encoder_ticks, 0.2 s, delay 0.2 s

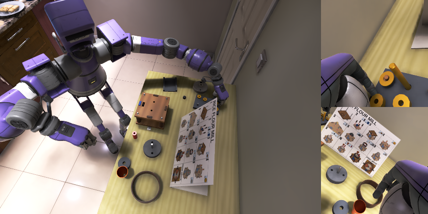R joints 137 69 -79 114 102 -77 12, 458 -215 1163, 0 0 -100, 80 61 0, 28, tips 15 17 124, 15 76 125, 6 44 74, -10 40 66. L joints 97 58 -72 45 99 -49 -28, 618 513 892, 0 0 -100, -99 12 0, 9, tips 15 -29 124, 15 -63 125, 6 -44 70, -10 -40 61. Torso joints 421. Base. Camera 831 -182 1786, -40 38 -83, 68 74 1
3603,2831,1147,3348,3208,1170,2187,28,15,17,124,15,76,125,6,44,74,-10,40,66,3146,2712,1227,2566,3175,1491,1725,9,15,-29,124,15,-63,125,6,-44,70,-10,-40,61,421,0,0,2048

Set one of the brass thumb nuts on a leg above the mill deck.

3602,2831,1146,3348,3207,1171,2187,28,15,17,124,15,76,125,6,44,74,-10,40,66,3169,2727,1211,2593,3168,1480,1750,0,16,-41,120,17,-51,122,6,-44,65,-10,-41,57,421,0,0,2048
